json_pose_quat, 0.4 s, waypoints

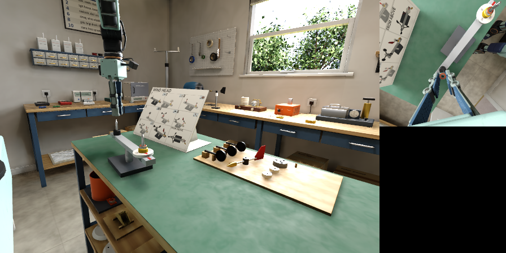R 406 445 186, -1 -1 -100, -69 -72 1, 19. Base. Camera 122 -257 294, 68 70 -23, 72 -69 2
{"arm": {"position": [0.406, 0.445, 0.186], "rotation": [0.004, 0.927, -0.374, -0.002], "gripper": 0.019}, "base": [0.000, 0.000, 0.000]}

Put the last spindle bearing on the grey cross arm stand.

{"arm": {"position": [0.404, 0.451, 0.180], "rotation": [0.002, 0.927, -0.374, -0.004], "gripper": 0.010}}
